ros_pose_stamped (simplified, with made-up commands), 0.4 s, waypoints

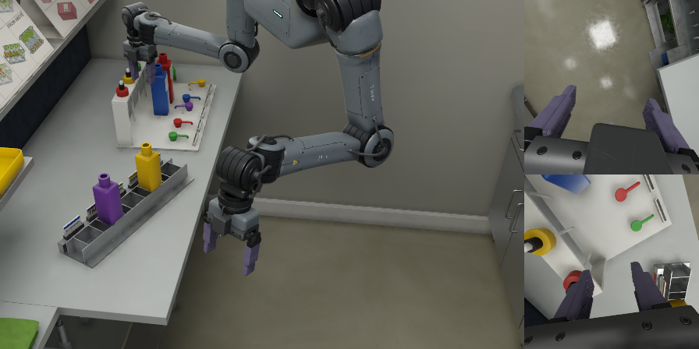R 240 -566 245, 0 0 -100, -63 78 0, 52. L 343 351 295, 16 7 -99, 42 -91 0, 94. Base. Camera 693 1194 1183, -36 -72 -60, -90 44 1
right_pose: {position: {x: 0.2402, y: -0.5656, z: 0.2447}, orientation: {x: 0.332, y: -0.943, z: 0.000, w: 0.002}}
right_gripper: {position: 0.0517}
left_pose: {position: {x: 0.3430, y: 0.3514, z: 0.2949}, orientation: {x: -0.973, y: -0.215, z: -0.084, w: 0.018}}
left_gripper: {position: 0.0940}
base: {forward: 0.0000, left: 0.0000, turn_left: 0.000}

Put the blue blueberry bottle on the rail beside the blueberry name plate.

right_pose: {position: {x: 0.1760, y: -0.6701, z: 0.2481}, orientation: {x: 0.118, y: -0.993, z: -0.001, w: 0.002}}
left_pose: {position: {x: 0.3430, y: 0.3515, z: 0.2946}, orientation: {x: -0.973, y: -0.215, z: -0.084, w: 0.019}}
base: {forward: -0.0001, left: 0.0000, turn_left: 0.000}
